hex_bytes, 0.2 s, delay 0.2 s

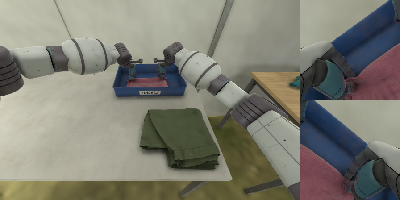R 83 509 721, 1 100 -5, -18 5 98, 0, tips 24 51 151, 31 72 155, 6 69 153. L -122 510 705, 0 100 -5, -2 -5 -100, 2, tips 21 -48 152, 31 -71 155, 5 -70 154. Base. Head 0 46. Camera 544, 0 72 70, 100 0 0

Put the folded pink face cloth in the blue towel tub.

8177E180384180D800FFF8008008008008008008008008007EC81D8047BC8017FFFFF800800800800800800800800800800800800800800
